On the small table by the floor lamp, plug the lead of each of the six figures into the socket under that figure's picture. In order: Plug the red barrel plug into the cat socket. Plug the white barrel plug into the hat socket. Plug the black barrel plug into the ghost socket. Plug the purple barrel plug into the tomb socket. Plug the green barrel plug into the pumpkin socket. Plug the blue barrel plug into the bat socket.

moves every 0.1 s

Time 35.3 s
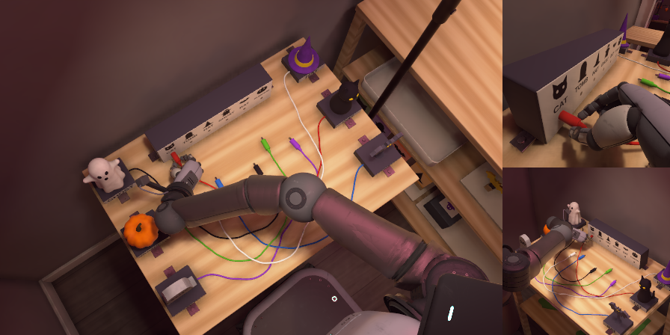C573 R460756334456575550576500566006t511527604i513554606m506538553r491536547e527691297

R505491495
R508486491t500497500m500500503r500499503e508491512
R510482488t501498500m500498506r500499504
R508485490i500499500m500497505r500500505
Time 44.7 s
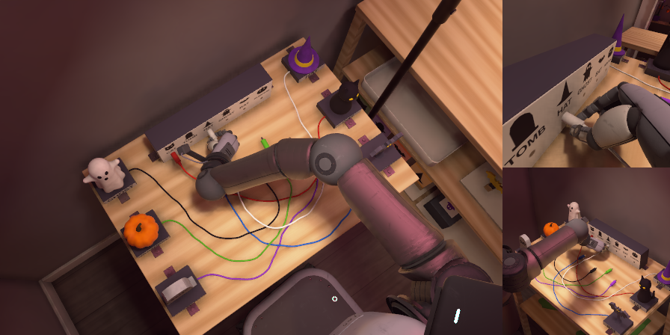C573 R481756351458577548575500566002t512530604i513550606m506538553r491536547e539677311

Rt505524489
hold
hold
R498500500t506521491i505475488
R502499497t504516494i503481492
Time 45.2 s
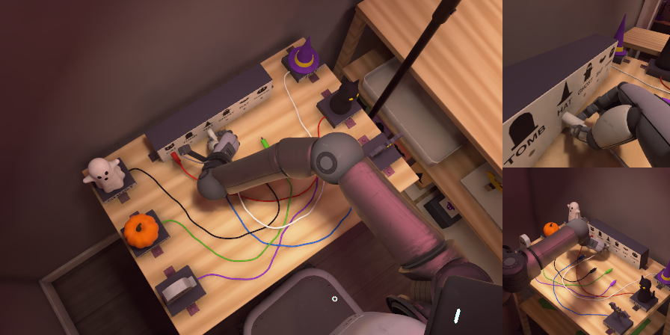C573 R481756350457577547574500567002t513529604i513550606m506538553r491536547e540677312

R502499496t501506498i501493498
R502498496t498500500i499501500
R501497497t498498500i496502500
R502496496t498497500i498503500
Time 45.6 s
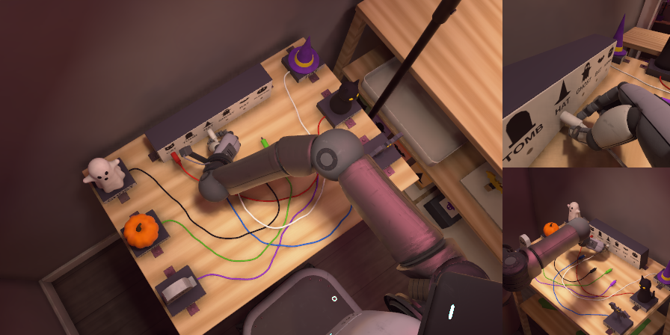C573 R482756350456577547574500568005t513528604i513553607m506538553r491536547e540676312

R503494495t499496499i499503499
R504491494t500496500i499504499m500499504r500499504
R508485491i500503499m500499503
R510481489t501499501i500501500m500499506r500499505
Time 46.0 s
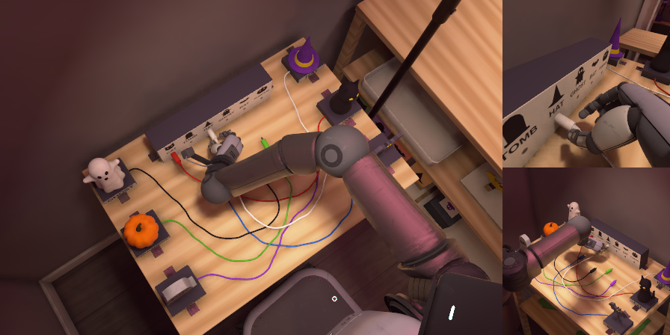C573 R484752348456577547574501568010t512524604i513556605m506537556r492535551e542673313

R508485490r500499504
R505492494i500499500r500499504
Rm499500502
R500499499m499500502
hold
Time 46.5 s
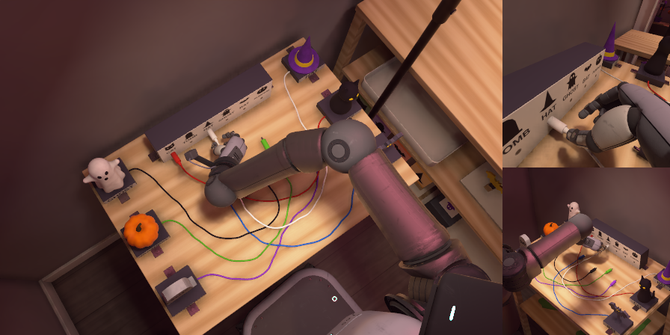C573 R486749346456577547574501568010t513524605i513555605m505536560r492534555e544670314

R502499497m500500502
R513499488501502500500m500500502
R526500477501505500500
R539501466501508500500
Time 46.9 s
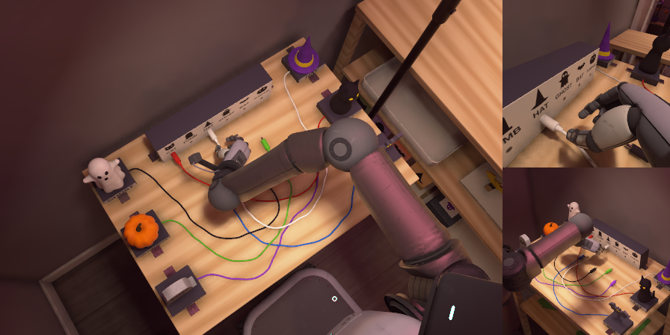C573 R489749343457576549575500566010t513524605i513555605m505536562r492534555e545668315

R546502460501510500500
R550505457501510500500
R549508458501510500500e508506505
R542508464500508500500e506510504
